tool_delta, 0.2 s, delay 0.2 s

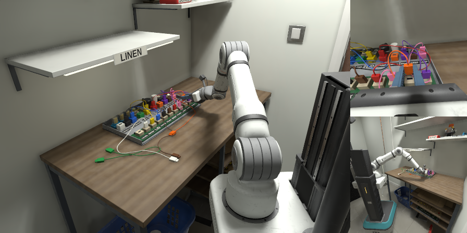R 37 571 1307, -75 35 56, 60 0 80, 21. Base. Camera 651, -2 47 88, 100 4 0

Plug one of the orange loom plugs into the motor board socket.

R491499498500500500479 B500500500
